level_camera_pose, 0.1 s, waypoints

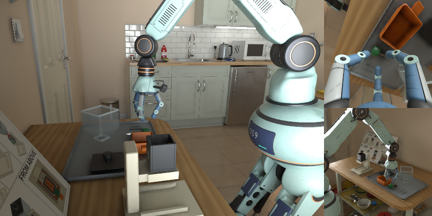R -59 269 813, -2 100 -5, -96 -4 -28, 42, tips 0 -30 146, 25 14 146, -25 14 145. Base. Camera 361, 0 28 96, 100 -1 0
R485567453498600495404496472042t500500500i500500500m500500500 B500500500

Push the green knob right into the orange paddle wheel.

R487567455498600497404497474044t500497501i504502501m496502501 B499500500
